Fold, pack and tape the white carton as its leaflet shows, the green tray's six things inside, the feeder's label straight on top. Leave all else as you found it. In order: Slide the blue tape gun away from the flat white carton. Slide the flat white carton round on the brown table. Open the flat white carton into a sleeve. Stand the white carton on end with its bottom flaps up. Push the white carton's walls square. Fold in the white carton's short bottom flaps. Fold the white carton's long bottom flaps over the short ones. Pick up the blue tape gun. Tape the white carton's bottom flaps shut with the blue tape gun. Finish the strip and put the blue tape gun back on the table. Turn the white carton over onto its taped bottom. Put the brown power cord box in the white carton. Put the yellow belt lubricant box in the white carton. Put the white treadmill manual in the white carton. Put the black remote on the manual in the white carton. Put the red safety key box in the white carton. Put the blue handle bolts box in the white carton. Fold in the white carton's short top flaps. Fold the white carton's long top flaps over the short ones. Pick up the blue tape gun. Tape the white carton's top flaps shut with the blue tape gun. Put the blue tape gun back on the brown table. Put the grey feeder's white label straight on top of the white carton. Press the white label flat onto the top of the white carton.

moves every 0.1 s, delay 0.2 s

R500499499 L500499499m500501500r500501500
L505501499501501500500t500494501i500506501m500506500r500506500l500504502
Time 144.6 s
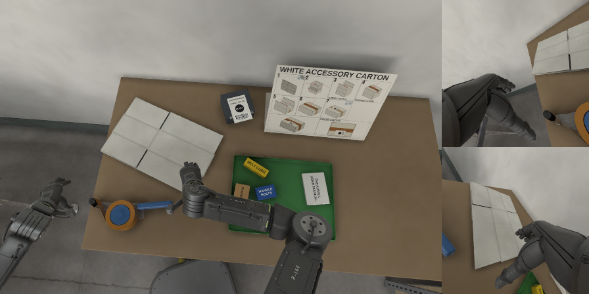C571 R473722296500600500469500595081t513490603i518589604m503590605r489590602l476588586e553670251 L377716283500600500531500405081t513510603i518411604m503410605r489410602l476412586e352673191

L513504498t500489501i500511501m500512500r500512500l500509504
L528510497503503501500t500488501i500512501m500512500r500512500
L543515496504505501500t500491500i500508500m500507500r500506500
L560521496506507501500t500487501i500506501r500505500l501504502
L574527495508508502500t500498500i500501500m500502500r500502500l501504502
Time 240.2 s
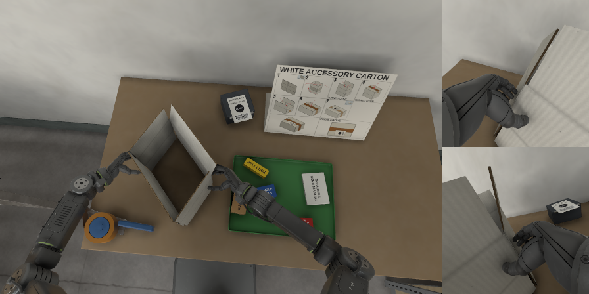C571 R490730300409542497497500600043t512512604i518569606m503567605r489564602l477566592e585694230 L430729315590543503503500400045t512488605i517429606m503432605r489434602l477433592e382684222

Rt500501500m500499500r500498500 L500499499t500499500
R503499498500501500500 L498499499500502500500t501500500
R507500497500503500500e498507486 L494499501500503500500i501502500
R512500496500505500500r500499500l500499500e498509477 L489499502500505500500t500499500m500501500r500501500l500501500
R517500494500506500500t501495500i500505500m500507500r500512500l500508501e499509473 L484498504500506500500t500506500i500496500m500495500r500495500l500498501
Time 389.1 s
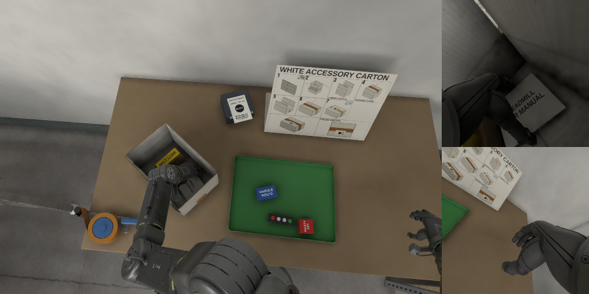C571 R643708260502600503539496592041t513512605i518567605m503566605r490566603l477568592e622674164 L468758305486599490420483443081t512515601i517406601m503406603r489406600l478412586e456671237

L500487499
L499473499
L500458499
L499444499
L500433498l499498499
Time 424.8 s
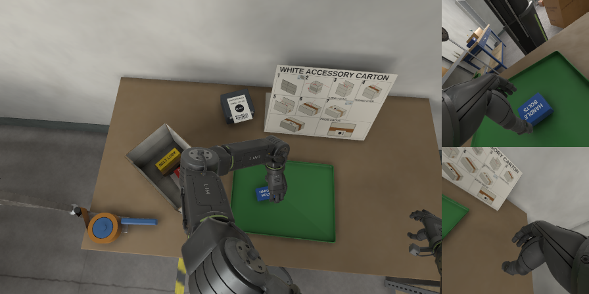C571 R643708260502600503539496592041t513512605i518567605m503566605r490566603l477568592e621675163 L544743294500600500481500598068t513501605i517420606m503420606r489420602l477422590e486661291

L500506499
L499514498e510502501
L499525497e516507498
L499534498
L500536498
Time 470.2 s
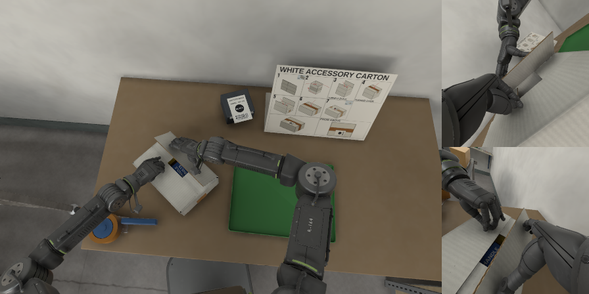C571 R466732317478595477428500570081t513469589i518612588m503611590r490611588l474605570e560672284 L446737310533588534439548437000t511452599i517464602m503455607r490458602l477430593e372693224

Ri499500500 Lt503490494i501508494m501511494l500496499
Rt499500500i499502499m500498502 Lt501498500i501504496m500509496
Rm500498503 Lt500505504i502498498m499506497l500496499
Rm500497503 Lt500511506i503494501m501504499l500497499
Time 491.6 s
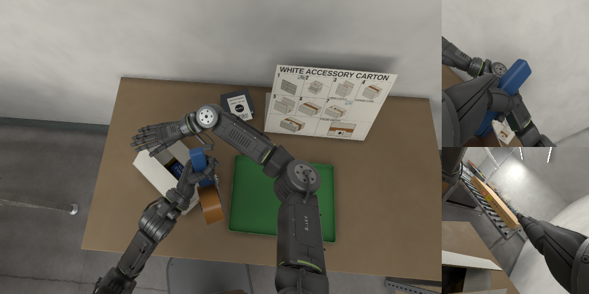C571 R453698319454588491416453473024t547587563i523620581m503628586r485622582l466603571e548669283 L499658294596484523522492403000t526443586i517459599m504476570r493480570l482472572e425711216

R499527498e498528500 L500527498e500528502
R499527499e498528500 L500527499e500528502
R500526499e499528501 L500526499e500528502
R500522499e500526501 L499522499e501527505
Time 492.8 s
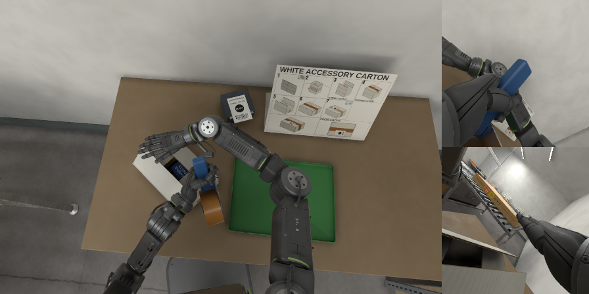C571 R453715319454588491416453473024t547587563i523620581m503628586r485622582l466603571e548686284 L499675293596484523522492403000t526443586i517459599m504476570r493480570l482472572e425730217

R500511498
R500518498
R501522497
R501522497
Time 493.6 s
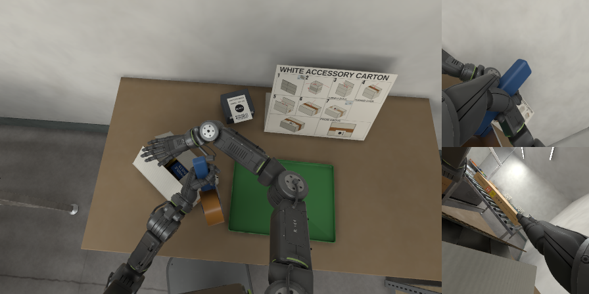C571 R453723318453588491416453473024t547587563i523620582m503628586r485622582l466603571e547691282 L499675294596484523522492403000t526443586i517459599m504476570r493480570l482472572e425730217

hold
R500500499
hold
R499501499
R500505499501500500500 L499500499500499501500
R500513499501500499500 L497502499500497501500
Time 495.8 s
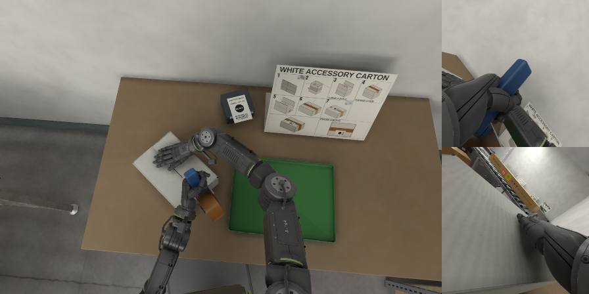C571 R458749322473596498408473470027t546588562i523623578m504632582r485623580l467605570e540694281 L491693295584485552553504416000t526443586i517459599m504476570r493480570l482472572e437732192

Ri500496505m500494507r500498503l499496504
Rt502499501i499495506
Rr501497504l499498501 L500499500
Rt501499501i499495506m501494507l500498501 L500499501
Rt499500501m501494507
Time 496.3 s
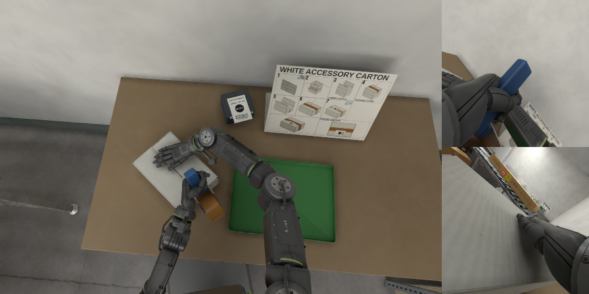C571 R458749322473596498408473470027t547587563i523622579m504631583r485622581l466603572e540694281 L491693295584485552553504416000t526443586i517459599m504476570r493480570l482472572e437732192

Rm500493508l500498502
Rm500493508
hold
Rt501500500i499495506l500499502
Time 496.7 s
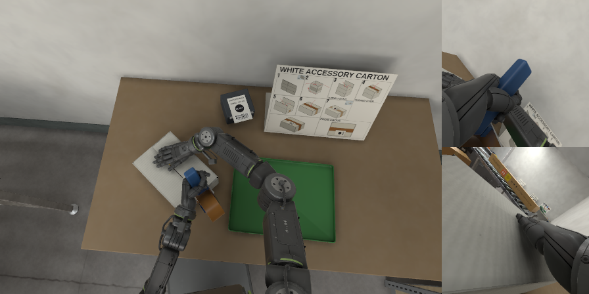C571 R458749322472596497409473470027t547587563i523622580m504631584r485622582l466602571e540694281 L491693296584485552553504416000t526443586i517459599m504476570r493480570l482472572e437732192

Rr500497503
Rm500493508 L497499501499499500500
Ri500495505m500492508 L494500504499498500500
Rt499500500 L489500508499497499500
Rl501499501 L485500511498496499500
Rt499501500i499494506m500491509r500498502 L484500513498495499500e495501508
Rt499501500 L485501512e493501509
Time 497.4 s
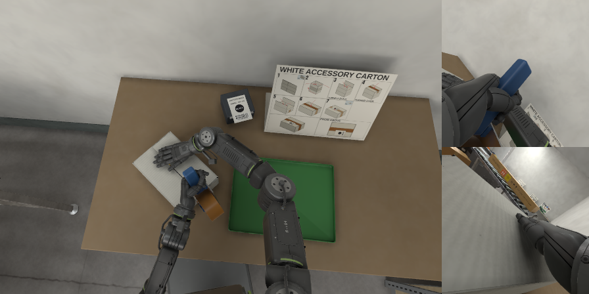C571 R458748322472596498409473470026t547587563i523621580m504630584r485621582l466603572e540694281 L490693297583485554555504416000t526443586i517459599m504476570r493480570l482472572e437732192

Ri499493507 L488500509499496500500e494501508
Rt499500500 L492500506499498500500
Rt501500500m500490510 Lt498480472
Rt500499500r500499502
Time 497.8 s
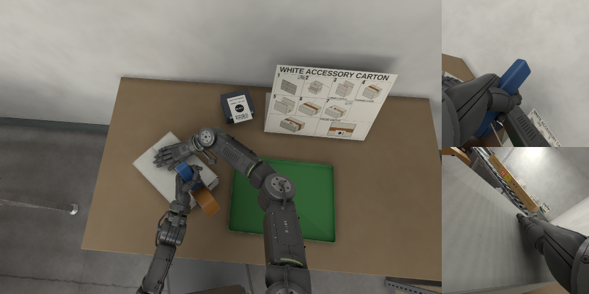C571 R458748322472596498409473470025t547587562i523621581m504630584r485621582l466603572e540694281 L485693300580484557558502419000t526443585i517459599m505476570r493480570l483473571e436732194

hold
Rt499500500i499493507
Rt502500500r500497503
Rt503499500m501490510r500496504
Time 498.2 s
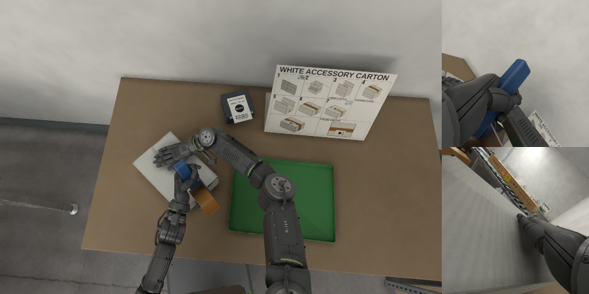C571 R458748322472596497409473470025t546587562i523621581m504630585r485622582l466603572e540694281 L484693301580484558559500419000t526443585i517459599m505476569r493480570l483473571e436733195

Rt500500501i499493508 L497499501
Rt499500500m501490511r500499501l501499502 L497499502
Ri499493507
Ri499494507r500499500l501499501
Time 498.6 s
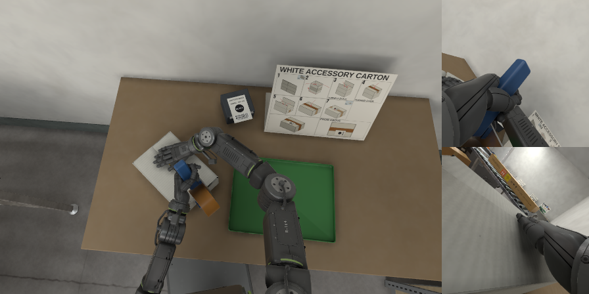C571 R458748322472596498409472470025t547587562i522620581m504629585r485621583l466603572e540694281 L484693301580484558559500419000t526443585i517459599m505476569r493480570l483473571e436733195

Rt499500500i499493507m500488511r500500499l501500501
Ri499494506m500487512l501500500
Rm500488511r500499501l501499501
Rm500489510r500501500
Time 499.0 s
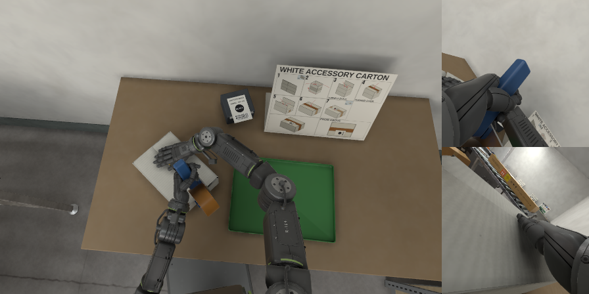C571 R458748322472596497409472470025t546587562i522621581m504629585r485621582l467603572e540694281 L484693302579484558559500419000t526443585i517459599m505476569r493481570l483473571e436733196

Rt501500501i499493506m500490509l500499501 L498498500
L498496501500500502500
Rm500489510 L497491502
Ri499492508 L497486504499500501500
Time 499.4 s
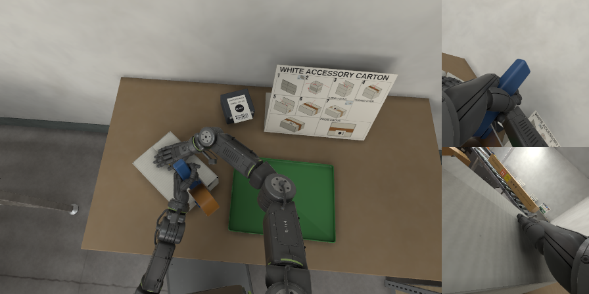C571 R458748322472596497409472470025t546587562i522620581m504629585r485622582l467603571e540694281 L484693302579484559559499419000t526443585i517459599m505476569r493481570l483473571e436733196

Rl501499502 L495481505499500500500
Rm501489511 L494478507498500500500
Rm501488511 L492478508497500499500
Ri499493508l500499501 L490480510497500498500
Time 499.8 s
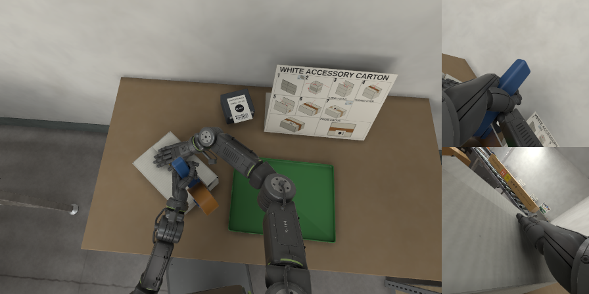C571 R458748322472596497409472470025t547587563i522620581m504629585r485622582l466603571e540694281 L483690303579484559560498420000t526443585i517459599m505476570r493481570l483473571e435733198

Rm500489511 L488483512497499498500e490499524
Ri500493507m500488511r500500499l500499501 L485487514496499498500e483498525
Ri500494506 L483491516496499498500e475497527
Rm501489511r500500499 L481495517496499498500e470496526
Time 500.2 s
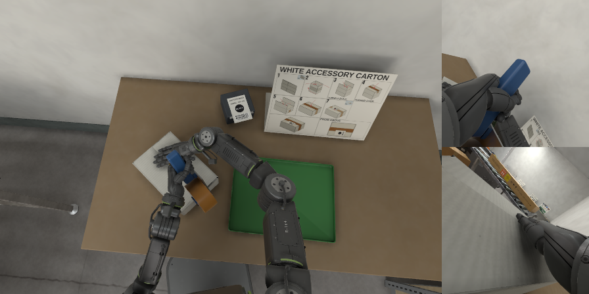C571 R458748322472596497409472470025t547587563i522620582m504629585r485622582l467603572e540694281 L480684306578484560560492420000t526443585i517458599m505476570r493481570l483473571e435732204

L479498519497498498500e467495525
Rl500500499 L476499521497498499500e465493525
Rr500500501 L473501523497497499500e463492524
L471503524497497499500e461490522
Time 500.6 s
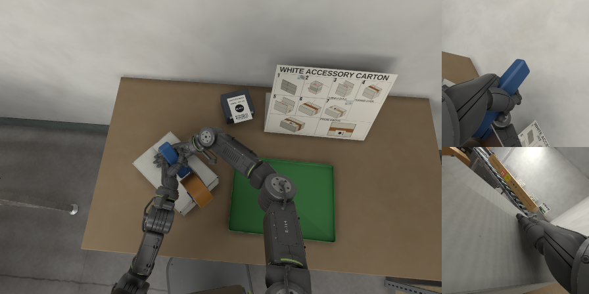C571 R458748322472596498409472470025t547587563i523620582m504629585r485622581l467602573e540694281 L475682311576483563561485422000t526443585i516458599m505476570r493481570l483474571e428731212

Ri499493507 L471505524496497498500e466490519
L471505523496497497500e473491516
Rm500488512 L472505523497497497500e480492513
L473505523497497497500
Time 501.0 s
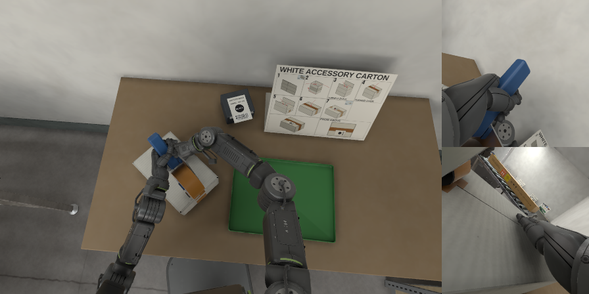C571 R458748322472596497409472470025t547587563i523621581m504630585r485622582l467601574e540694281 L466683318574484566563480425000t526443585i516458599m505476570r493481570l483474571e418728219

L476504520497498497500
Rm500489511 L481504516498498498500
L487502510499498499500
hold
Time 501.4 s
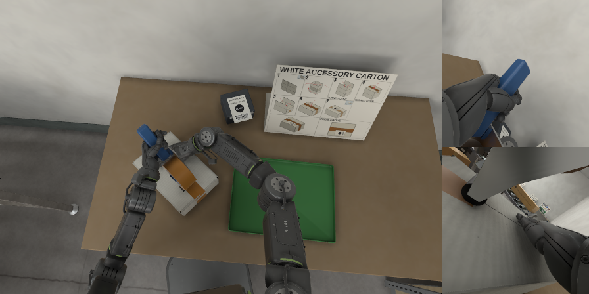C571 R458748322472596497409472470025t547587563i523621581m504630585r485622582l467601574e540694281 L458684326571483568564475427000t526443585i516458599m505476570r493481570l483474571e412726223

L497500502500499500500
hold
hold
hold
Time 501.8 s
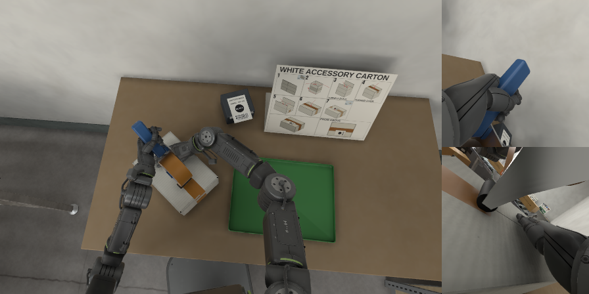C571 R458748322472596497409472470025t547587563i522621581m504630585r485622582l467601574e540694281 L455685328570483570565472429000t526443585i516458599m505476570r493481570l483474571e411725224

R501501499 L500501500
R502496499501501496500m500488510 L500502500
R509490498501505497500i499493507 L500504500
R519486496501510498500m500488509 L500505499
R535488493500517500500m500489509
R548492490500524502500i500500501m500492506 L502503499
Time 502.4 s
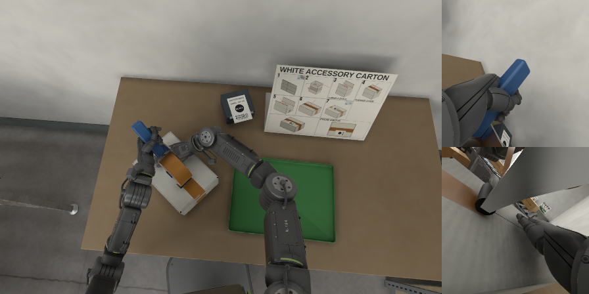C571 R458747322473596498408473471022t547587563i522618584m504626588r485622582l467601574e542693281 L454685328570483570564472429000t526443585i516458599m505476570r493481570l483474571e411726224

R554499488500527504500i501505495m500496503e572496474
R553504487500527505500i501506494m500498501e565495472 L501502499
R542512489499521504500m500501500 L499502500
R529517492499515503500m500502500 L496502502501500501500
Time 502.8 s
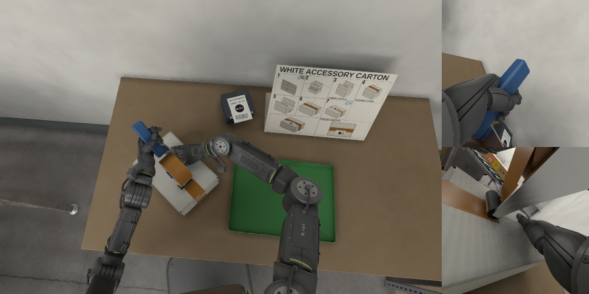C571 R471745320472596505404473492017t547587563i522616587m504617595r485622582l467601574e561692277 L455686329570483570564471429000t526443585i516458599m505476570r493481570l483474571e411726224

R516518495i500501499m500502499 L491503507501500500500
R508516497m500500501 L486503512500500500500
R504511499i500501499m500498502 L480504518500500500500
Ri500500499l500502498 L477504522500500499500e482489512
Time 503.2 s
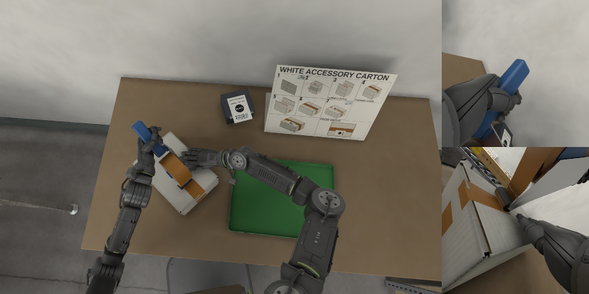C571 R482749318470595510406469511024t547587563i522620582m504628587r485622582l467602574e573693270 L454686329570483570564470429000t526443585i516458599m505476570r493481570l483474571e411725224

Ri500499501 L474505524500500499500
Ri500498502m499494507r500498502l500502497 L472504525499500499500
Ri500497503 L472505526499500499500
R502505499i500497504m499493508 L472504526499500500500t499481472
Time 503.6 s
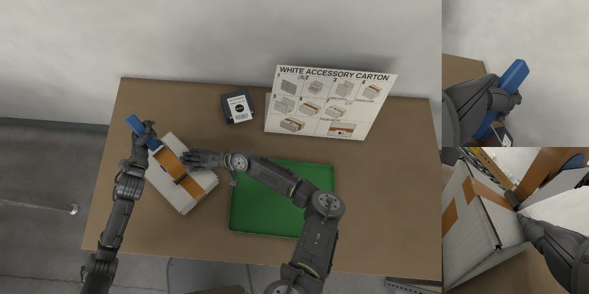C571 R482750318468594510406467512027t547587562i522623578m504632582r485623580l467603572e573694269 L448688335569483570563467430000t526442585i516457599m505476570r493481570l483474571e406723228

Ri500496504l499501499 L472504526499500500500l503502494
Ri500496504m499492509r500497503 L472504525499499500500l503502493
Ri500496504l499502498 L472505525499499499500
Ri500495504m499491510 L473504525499500499500
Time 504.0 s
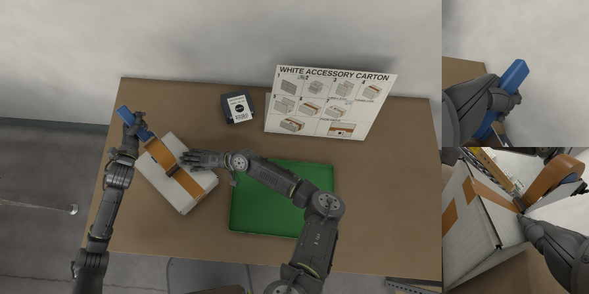C571 R482750318468594510406467512027t546587562i522623578m504631582r485623580l467602573e573694269 L439689344569483570562463430000t526442585i516457599m505476570r493481570l483474571e401718232

Rm499490510l500501498 L473504525499500499500e484481515
Ri501495503m499490511r501497503 L473504525499500499500e485479515
Ri501496503m499489511 L473504525499499499500e486479515
Ri501495504r501497504l500501499 L474504524499499499500
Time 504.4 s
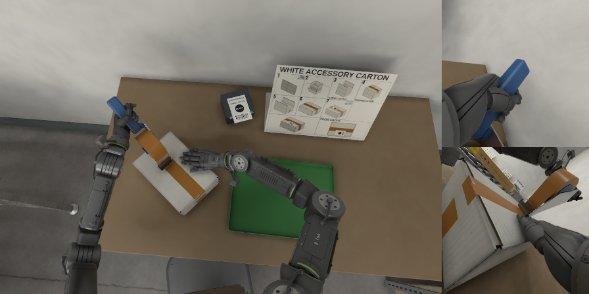C571 R482750318468594510406467512027t546587562i522623578m504631583r485623580l466604571e573694269 L431690352569483571561460432000t526442585i516457599m505476570r493481570l483474570e396713237

Rm499488512l500501499 L475505523499499499500
Ri500495505 L475506521498499498500
Rt501500500i500495506l500501498 L476506520498499498500
Rm499488513r500496504 L477506519498499498500
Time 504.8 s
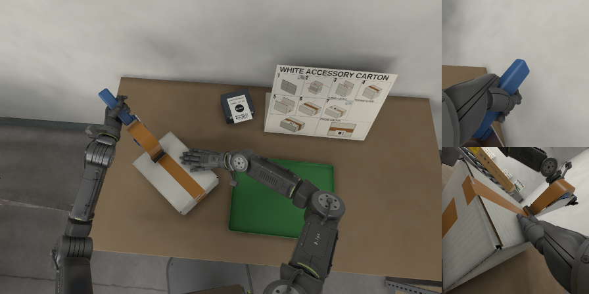C571 R482750318468594511406467512026t546587563i523621578m504631583r485623581l466603572e573694269 L423692360568483572560456433000t526442585i516457599m505476570r493481570l483474570e392706241

Ri500495507m499487513 L478506519498499498500
Rt501499500m499487513l500501499 L479506518497498498500
Ri500495507m499486513r501496504l500501499 L480505517497498498500
Rt499500500m499487513r501496505 L481504515497498497500
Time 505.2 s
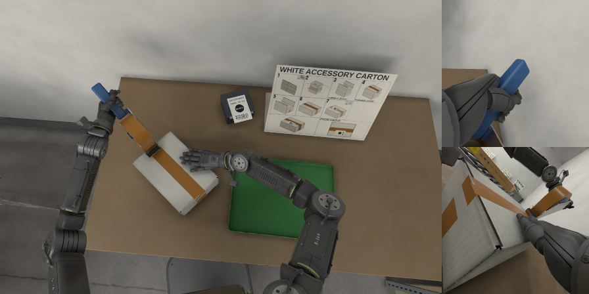C571 R482750318468594511406467511026t547587562i523621579m504631584r485622581l467603572e573694269 L415694366567483573558451435000t526442585i516457599m505476570r493481570l483474570e389700246

Ri500494507m499486513l500501498 L483503513497499497500
L484502512498499498500
L487501509498499498500
Ri500494507m499486513r501497504l499501499 L490499507t500481472
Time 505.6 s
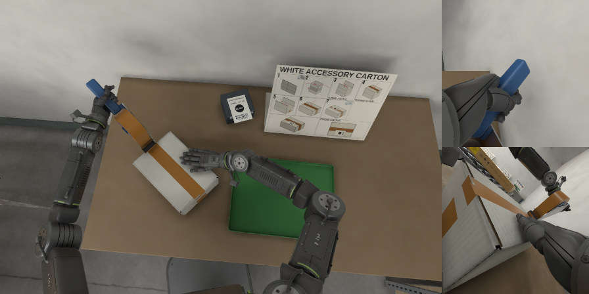C571 R482750318467594511407466511026t547587562i523621580m504630584r485622582l467604571e573694268 L409696371565483574557446438000t526443585i517458599m505476570r493480570l483473571e388693250

hold
Ri500493508m499486513r501496504 L498498502498499499500r500500494
Rm499485513r501494506l500501498
Rr500497503 Lr500499494
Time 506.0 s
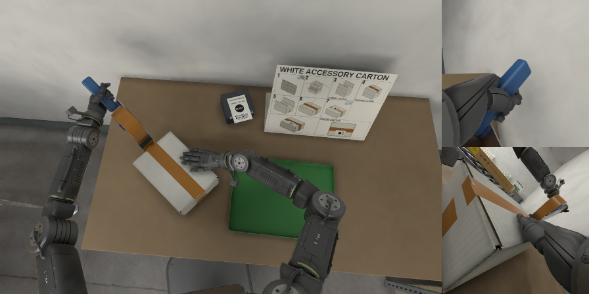C571 R482750318467594511407466511026t546587562i523621580m504630585r485622582l466603572e573694268 L406697374564483575557445439000t527443585i517458599m504476570r493480570l482473571e387688252

Rm499485513r500497503
Rr500498502l500501499 L502499499498500499500
Rl500501499
Rr500498502
Rm499485513l500501498 L501499499498500499500
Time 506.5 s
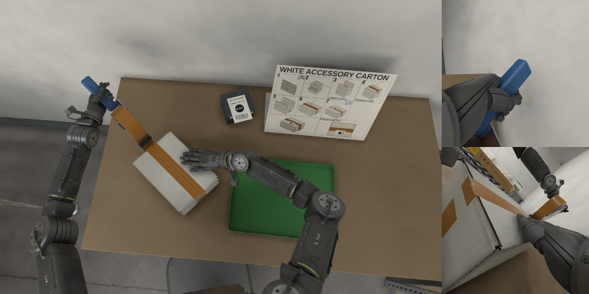C571 R482750318467594511407466511025t546587562i523621581m504629585r485621583l467603572e573694268 L405696374564483575557444439000t527443585i517458599m504476570r493479570l482472571e388688252

Ri500493507r501498501 L501501500498500498500e499494503
Rm499485514 L500505501497500497500e499492504
Rl500501499 L499510502497500495500e500490505
Rl500501499 L498515501496500494500
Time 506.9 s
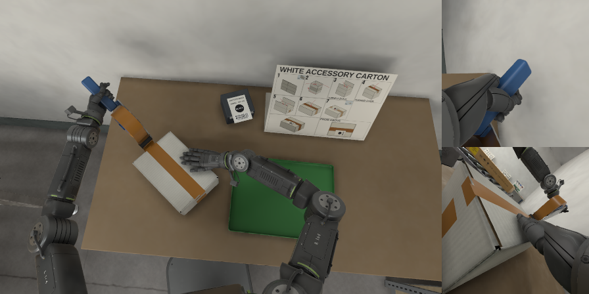C571 R482750318467594511407466511025t546587562i522621581m504629585r485621582l467603572e573694268 L405697374563483575556443440000t527443585i517458599m504476570r493479570l482472571e387688252

Ri500493507m499485514r500500501 L499516500496499493500
Rl499501498 L501516498496499493500
Rr500499501 L503512497496500494500
Rr500498502 L504509497
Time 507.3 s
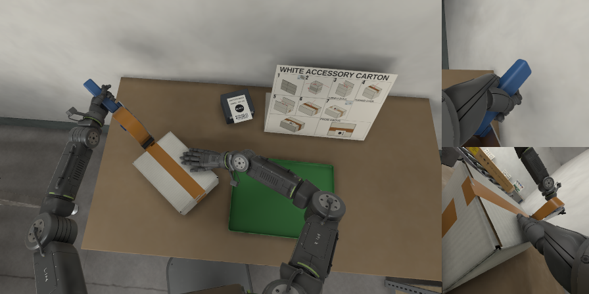C571 R482750318467594511407466511025t546587562i523621581m504629585r486621582l467604571e573694268 L405701375562481576553439441000t527443585i517458599m504476570r493479570l482472571e387686254

Rm499485513l500501499 L503504497
Rl500501499
L502500499498500499500
Rm499485514l500501498
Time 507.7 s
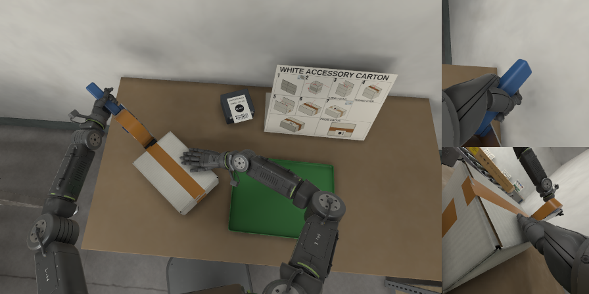C571 R482750318467594511407466511025t546587562i523621581m504629585r485621582l466603572e573694268 L405704374562480576550436442000t527443585i517458599m504476570r493479570l482472571e388688253

Ri500492508
hold
Rr500498503l500501499
Rl500501499 L503499497
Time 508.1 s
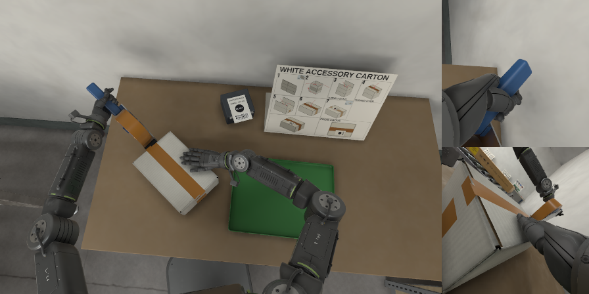C571 R482750318467594511407466511025t546587562i523621581m504629585r485621582l466603572e573694268 L405704374562480576550436442000t527443585i517459599m504476570r492479570l482472571e388688253

Rm499485513r500499502 L505499496
Rl500501498 L504499496
Rr500498502 L503499497
Rr500496504
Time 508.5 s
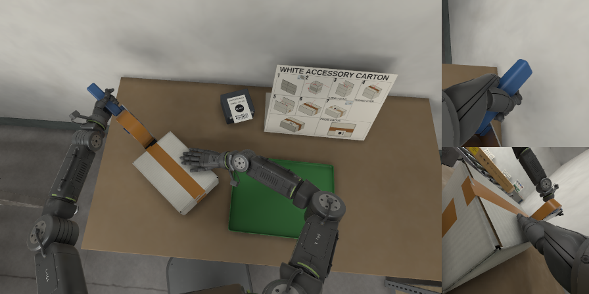C571 R482750318467594511407466511025t546587562i523621581m504629585r485621583l466604571e574694268 L406704373562480576551436442000t527444585i517459599m504476570r492479570l482472571e388688253

Rl500501499
Rm499485513r499498501
Rr499499500
Rr499500500
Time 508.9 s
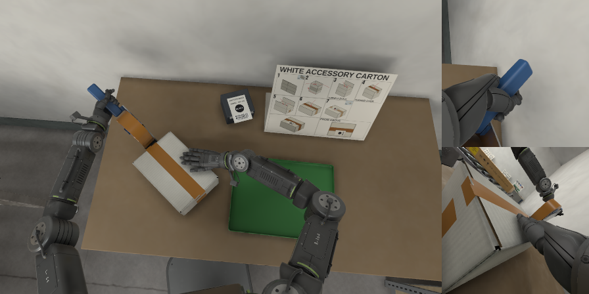C571 R482750318467594511407466511025t546587562i523620581m504629586r485621583l467603572e574694268 L406704373562480576551437442000t527444585i517459599m504476570r492479570l482472572e387689252

Rr500499501
Ri500492508l500500499 L502499499
Rr500499501
Lt501480472
Rr500499501 Li500508496
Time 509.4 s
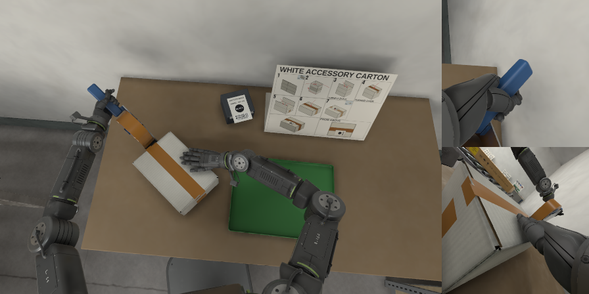C571 R482750318467594511407466511025t546587562i523621581m504629585r485621582l467604571e574694268 L407704373562480576551437441000t527444585i517459599m504476570r492479570l482472572e387690252

Rr500499501l500501499 Li500509495
Rl499501498 L501500499i500510494r500499494
Rm499485514 Li500509495
Li500507496m500499495
Rr501499501l500501499
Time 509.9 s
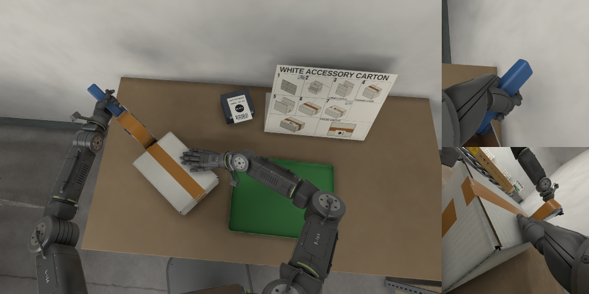C571 R482750318467594511407466511025t546587562i523621581m504629585r485621582l467603572e574694268 L407704373562480576551437441000t527444585i516461597m504476570r492478570l482471572e387690252

Rl500502498 L502499499
Rr501499502 L502499499t501480472
Rm500485513r500500501l500501498 L502499499497499498500
L502499499
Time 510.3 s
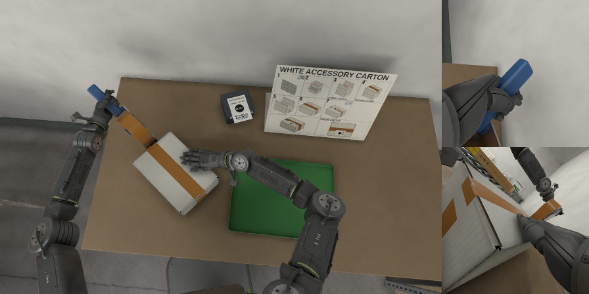C571 R482750318467594511407466511025t546587562i523621581m504629586r485621582l466603572e573694268 L407704372562480576551436442000t528444584i518462597m504476569r492478570l482471572e387690251

Rl500501499
Rm499485513r500498502l500501499
Ri500492509
Rl500501499
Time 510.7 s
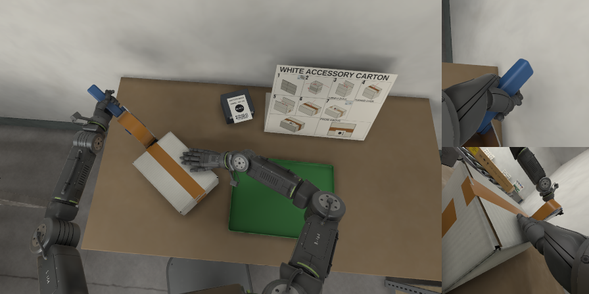C571 R482750318467594511407466511025t546587562i523621581m504629585r485622582l467603572e573694268 L407705372562480576551436442000t529444584i518462597m504476569r492478570l482471572e388691251

Rr500499500 L502499499
Rr500500499 L503499499
Ri500492508 L504499498
Rr500499501
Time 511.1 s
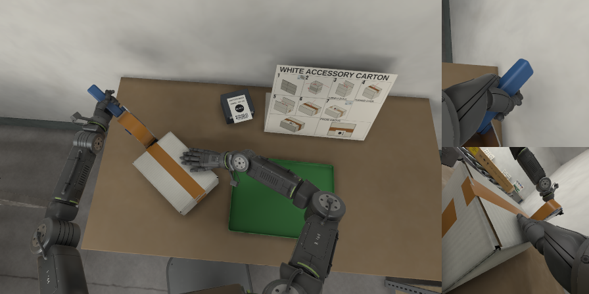C571 R482750318467594511407466511025t546587562i523621581m504629586r485621582l467604570e574694268 L407704372562480576551436442000t529444584i518462597m504476569r492478570l482471572e388691251

Rr500501500
Ri500493507
L502499499
Rm499485514
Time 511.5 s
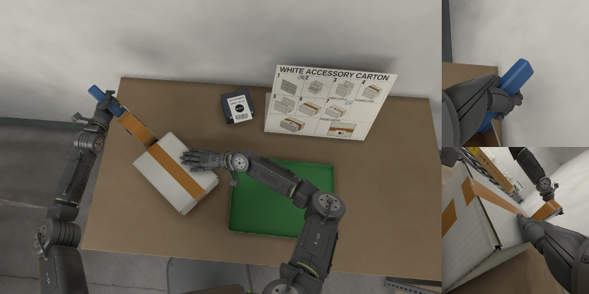C571 R482750318467594511407466511025t546587562i523621581m504629585r485622581l467604570e574694268 L407704372562480576551436442000t529444584i518462597m504476569r492478570l482471572e388692251

Rr500501499
Ri499492508
L501502499
L501506500
Ri500491508m499485514 L501510500496500497500
L501513501
